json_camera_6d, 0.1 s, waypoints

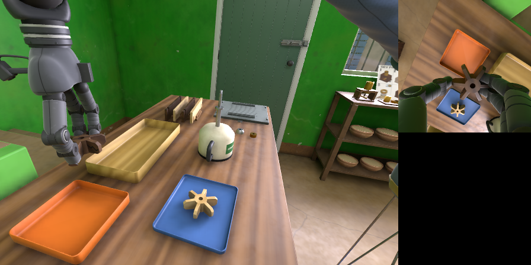R -236 24 371, -3 90 44, -21 -43 88, 54, tips 0 -37 176, 15 39 178, -15 40 178. Camera 394, 5 -89 -45
{"arm": {"position": [-0.236, 0.024, 0.371], "rotation": [-0.977, 0.069, -0.200, -0.210, -0.431, 0.878], "gripper": 0.054, "thumb": [0.000, -0.037, 0.176], "index": [0.015, 0.039, 0.178], "middle": [-0.015, 0.040, 0.178]}}

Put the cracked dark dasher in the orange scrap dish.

{"arm": {"position": [-0.275, 0.101, 0.393], "rotation": [-0.958, 0.089, -0.272, -0.283, -0.428, 0.858], "gripper": 0.039, "thumb": [0.000, -0.025, 0.174], "index": [0.015, 0.029, 0.176], "middle": [-0.015, 0.030, 0.176]}}
